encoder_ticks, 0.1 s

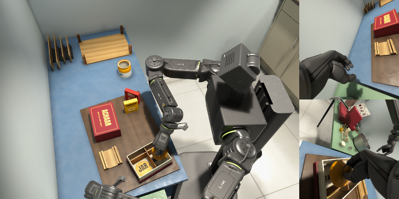R joints 88 17 -93 126 53 -67 44, 364 99 130, 19 -6 -98, 36 93 1, 10, tips 12 28 104, 20 51 105, 5 51 105, -8 35 47, -18 35 43. L joints 106 55 -108 77 112 -51 -12, 622 298 187, -4 -8 -100, -87 50 0, 17, tips 13 -24 105, 20 -54 105, 5 -54 105, -8 -33 55, -18 -33 50. Torso joints 706. Base. Camera 430 589 1163, -2 -61 -79, -100 3 0
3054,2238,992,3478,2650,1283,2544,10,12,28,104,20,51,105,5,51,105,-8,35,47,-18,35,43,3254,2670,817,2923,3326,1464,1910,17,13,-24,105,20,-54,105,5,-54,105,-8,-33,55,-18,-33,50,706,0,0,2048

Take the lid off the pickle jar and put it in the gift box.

3052,2240,992,3479,2647,1285,2545,0,13,35,102,19,45,103,5,49,104,-8,35,48,-18,35,43,3254,2670,817,2923,3326,1464,1910,18,13,-24,105,20,-55,105,5,-54,105,-8,-33,55,-17,-33,50,706,0,0,2048
